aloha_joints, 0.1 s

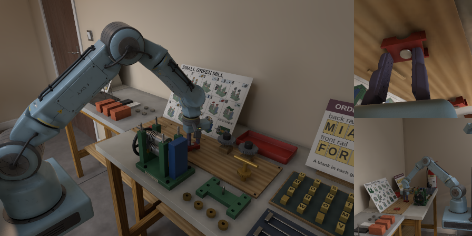R joints 23 44 11 94 -24 51 -89, 595 -146 890, 0 1 -100, -93 36 1, 28. Torso joints 517. Base. Camera 0 -670 1369, 64 64 -42, 71 -71 -1
[0.399, 0.773, 0.199, 1.635, -0.419, 0.882, -1.552, 0.38, 0.517, 0.000, 0.000, 0.000]

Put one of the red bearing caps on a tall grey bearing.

[0.398, 0.781, 0.198, 1.631, -0.419, 0.877, -1.550, 0.38, 0.517, 0.000, 0.000, 0.000]
